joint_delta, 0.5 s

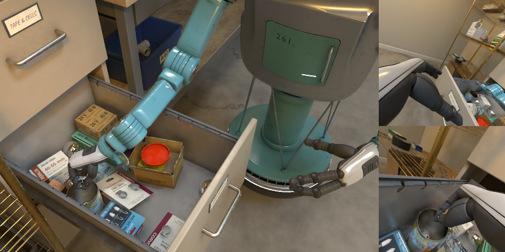R joints 52 11 -12 62 152 62 -99, 729 -371 569, 32 -7 -94, 47 -86 22, 0, tips 15 42 124, 16 55 125, 7 45 63. L joints 25 37 -7 128 64 -51 57, 534 131 792, 5 -91 -41, -100 -6 2, 96, tips 15 12 123, 21 -106 124, 4 -106 125. Torso joints 90. Camera 1003 133 1335, -59 -35 -73, -51 86 0

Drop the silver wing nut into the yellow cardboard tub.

R501503499493493489507500t501509497i502491496m500500500
